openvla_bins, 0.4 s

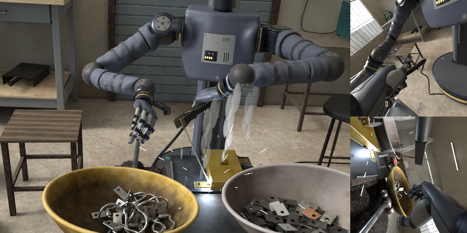R -115 68 1210, -41 84 -35, 53 -10 -84, 55, tips 15 12 124, 21 82 125, 4 82 125, -12 82 121, -28 85 109. L 109 0 1348, -6 83 55, 80 36 -47, 0, tips 62 -97 79, 22 -42 61, 5 -44 80, -11 -34 70, -29 -46 76. Base. Camera 1296, 6 -91 -42

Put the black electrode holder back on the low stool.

128 128 128 128 128 128 147 128 128 128 128 128 128 128 128 128 128 128 128 128 128 128 129 129 129 128 128 128 0 128 128 128 128 128 128 128 128 128 128 128 128 128 128 128 128 128 128
